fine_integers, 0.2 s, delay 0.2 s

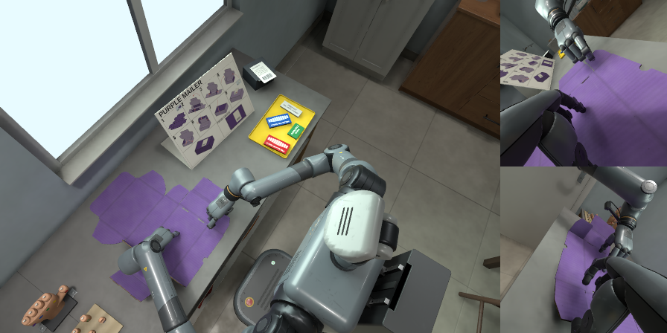R 425 -26 24, 4 11 -99, 31 94 12, 35, tips 17 10 111, 27 79 111, 6 44 75, -13 40 67. L 534 161 16, 11 -3 -99, 0 100 -3, 69, tips 16 13 121, 29 -101 125, 6 -44 75, -13 -40 67. Camera 189 248 1232, 19 -40 -90, -83 -55 6
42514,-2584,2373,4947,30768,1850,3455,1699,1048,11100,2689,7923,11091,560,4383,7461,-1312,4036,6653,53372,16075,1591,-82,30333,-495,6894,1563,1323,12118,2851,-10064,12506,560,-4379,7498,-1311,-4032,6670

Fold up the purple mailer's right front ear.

42717,-576,4921,4981,30803,1952,2760,1869,1741,10805,2718,7937,11096,560,4385,7385,-1316,4036,6664,53246,16290,-131,-108,30406,-332,5273,1802,670,12218,2771,-8902,12733,560,-4379,7507,-1315,-4032,6706
